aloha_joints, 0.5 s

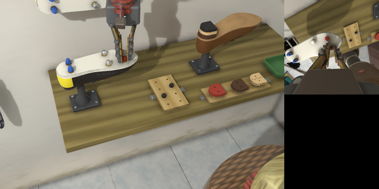R joints -9 16 30 85 0 47 36, 620 97 192, 1 0 -100, -45 -89 -1, 14. Torso joints 245. Camera -60 391 787, 61 -32 -72, -45 -89 1
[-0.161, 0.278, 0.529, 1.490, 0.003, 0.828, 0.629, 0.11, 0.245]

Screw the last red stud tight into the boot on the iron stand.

[-0.161, 0.278, 0.529, 1.490, 0.009, 0.827, 0.624, 0.22, 0.245]
